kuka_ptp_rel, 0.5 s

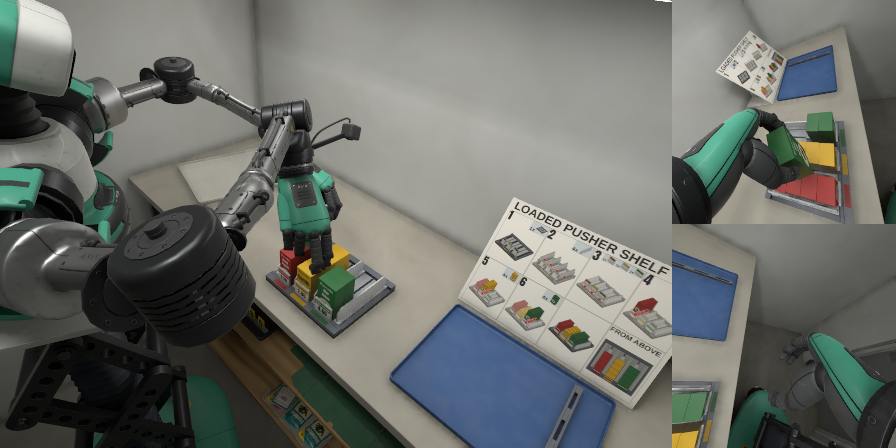R joints 120 49 -103 114 96 -115 153, 404 -219 333, 5 16 -99, -5 -99 -16, 51, tips 15 14 124, 24 80 126, 6 80 125, -10 40 66, -22 39 60. L joints 96 41 -99 103 81 -44 33, 499 10 224, -8 -16 -98, -80 61 -4, 50, tips 15 -15 124, 24 -80 125, 7 -80 125, -10 -43 56, -22 -42 51. Torso joints 358. Base. Camera 218 -692 772, 35 72 -60, 92 -39 6

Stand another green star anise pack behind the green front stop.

R: GRIP(51.0)
L: PTP_REL {A1 -3.69, A2 -14.36, A3 4.40, A4 -9.29, A5 11.58, A6 -1.37, A7 -20.49}
L: GRIP(35.2)
